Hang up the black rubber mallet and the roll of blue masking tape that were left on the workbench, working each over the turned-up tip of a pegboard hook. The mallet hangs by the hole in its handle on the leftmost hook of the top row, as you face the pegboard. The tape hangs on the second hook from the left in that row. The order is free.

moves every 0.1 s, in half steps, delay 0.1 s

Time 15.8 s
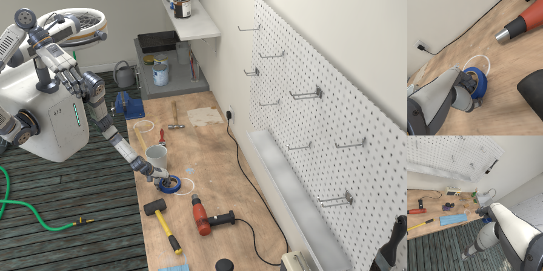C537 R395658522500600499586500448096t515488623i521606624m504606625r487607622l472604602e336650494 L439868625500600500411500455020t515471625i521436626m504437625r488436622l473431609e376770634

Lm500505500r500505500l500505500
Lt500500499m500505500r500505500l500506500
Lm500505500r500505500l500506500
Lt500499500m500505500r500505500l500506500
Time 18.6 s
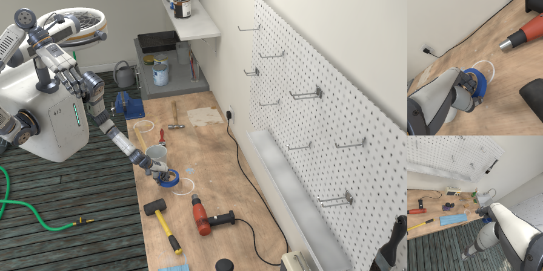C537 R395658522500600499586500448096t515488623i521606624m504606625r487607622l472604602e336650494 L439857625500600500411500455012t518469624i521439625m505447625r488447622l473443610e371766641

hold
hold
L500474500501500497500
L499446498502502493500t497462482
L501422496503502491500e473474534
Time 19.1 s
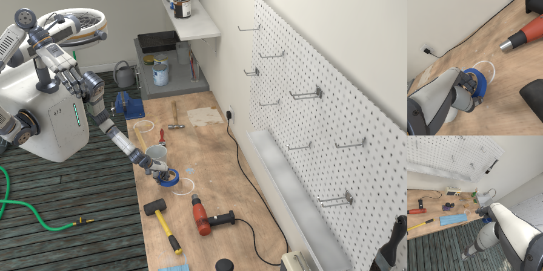C537 R396658522500600499586500448096t515488623i521606624m504606625r487607622l472604602e336650494 L439855625501600500411501455012t518469624i521439625m505447625r488447622l473443610e370765642

L503406495504502486500e471472534
L510396491507502483500e470474526
L516398484509502481500e477480514
L526400477507502477500e485490505
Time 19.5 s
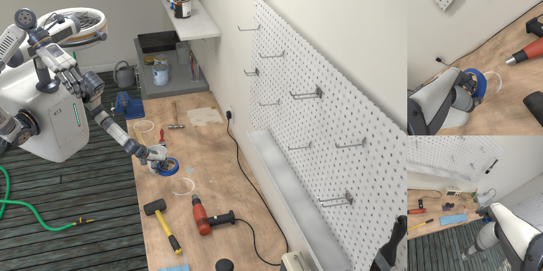C537 R395658522500600499586500448096t515488623i521606624m504606625r487607622l472604602e336650494 L440836624510599504411511456012t517469624i521439625m505447625r488447622l473443610e363760648

L533406473509504474500
L540410466511504474500t496462481l498503499
L545414463510504472500
L547416462510504472500e519520481
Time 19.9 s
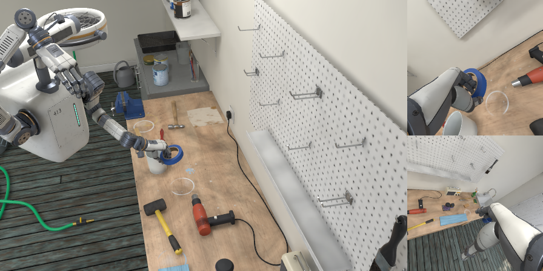C537 R395658522500600499586500448096t515488623i521606624m504606625r487607622l472604602e336650494 L448814619528595510414530460012t517469624i521439625m505447625r488447622l473443610e361760647

L549414462510504472500e528522481
L549414462510504472500e531522478
L549416463509504470500e534522475
L547416462510504472500e538520473
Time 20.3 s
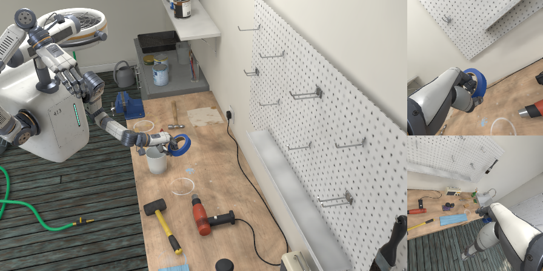C537 R395658522500600499586500448096t515488623i521606624m504606625r487607622l472604602e336650494 L459795611548586516421550465012t517469624i521439625m505447625r488447622l473442609e367764643

L547414462510502472500t495462481m500509495r500505497e543520472
L547414464510504472500e548518472
L546416467509504474500e550516474
L545412465509504474500e556514470
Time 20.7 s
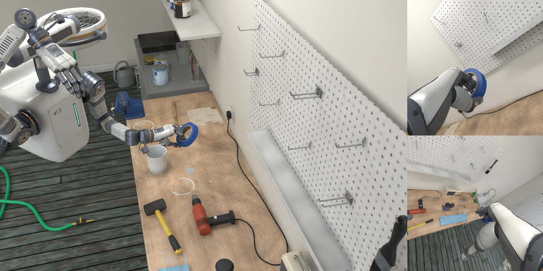C537 R395658522500600499586500448096t515488623i521606624m504606625r487607622l472604602e336650494 L470776604565573521433568471012t517469624i521439625m505447625r487447621l473442609e376769637

L545412465509504476500e557510469
L546412467509504476500e559506469
L546412467507502477500e561502468
L544412467507502477500e565498467
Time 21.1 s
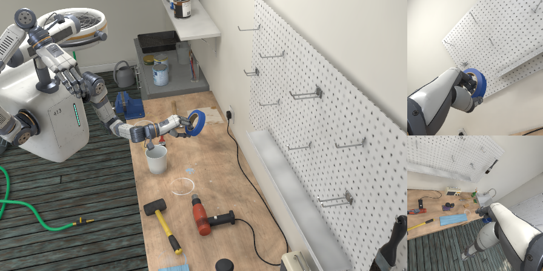C537 R395658522500600499586500448096t515488623i521606624m504606625r487607622l472604602e336650494 L481757596577559524446581478012t517469624i521439625m505447625r487447621l473442609e388771630

L544412467507504477500t494462482e564492469
L544410467508504479500e564488469
L542410468508502479500e565484467
L543410470506502479500
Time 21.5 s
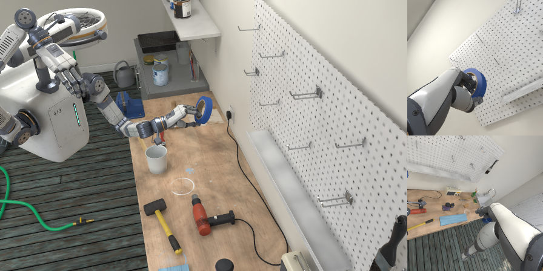C537 R395658522500600499586500448096t515488623i521606624m504606625r487607622l472604602e336650494 L491737589586544525459590484012t516470624i521439625m505447625r487447621l473442609e403770623

L543412470507504481500
L543410470507504481500
L543410470507502481500
L543410470507502481500
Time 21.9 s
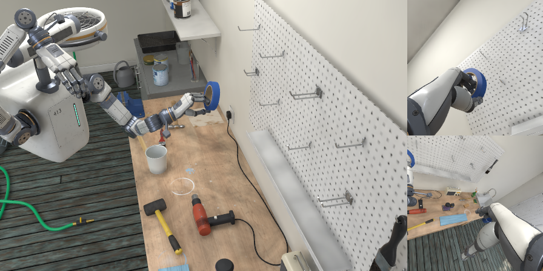C537 R395658521500600499586500448096t515488623i521606624m504606625r487607622l472604602e336650494 L501717583592529526473596489012t516470624i521439625m505447625r487447621l473442609e417764615

L543412470507504481500e557456476
L543410470508504479500e556450478
L543410472506502479500e550448474
L547416475507502483500
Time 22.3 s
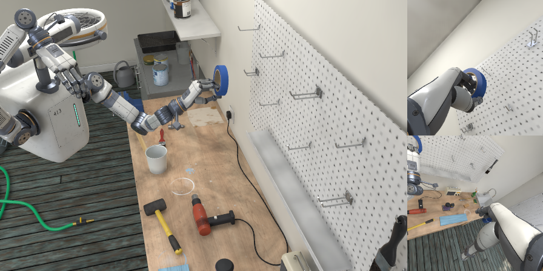C537 R395658521500600499586500448096t515488623i521606624m504606625r487607622l472604602e336650494 L511696576596514526487599495012t516470624i521439625m505447625r487447621l473442609e429755608

L554424479505504484500
L564442490505504488500
L572460502502502493500t493462481m500509496
L564478509
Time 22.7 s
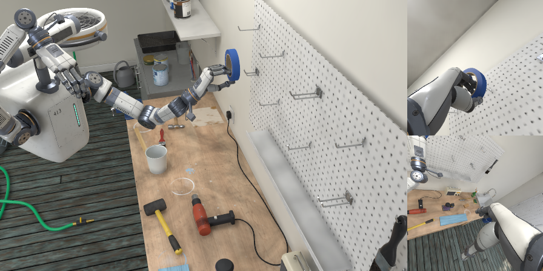C537 R395658521500600499586500448096t515488623i521606624m504606625r487607622l472604602e336650494 L523680572597502524498600499012t516470624i521439625m505447625r487447621l473442609e438743603

L549490510
L527498506
hold
hold
